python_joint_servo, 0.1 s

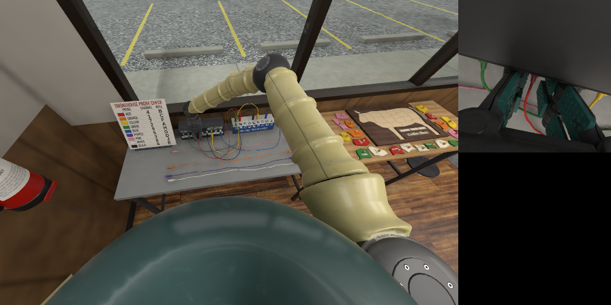R joints 96 -1 46 72 -66 -52 58, 804 132 50, 0 0 -100, 5 -100 0, 19. Torso joints 810. Base. Head -6 55. Camera 122 -7 827, 57 -6 -82, -10 -99 0
arm.servo_j([1.678, -0.010, 0.806, 1.251, -1.153, -0.899, 1.016])
arm.gripper.move(0.019)
torso.move(0.810)
base.move(0.000, 0.000, 0.000)
head.move(-0.100, 0.964)

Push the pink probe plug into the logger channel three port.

arm.servo_j([1.694, -0.006, 0.808, 1.270, -1.150, -0.902, 1.010])
head.move(-0.102, 0.963)
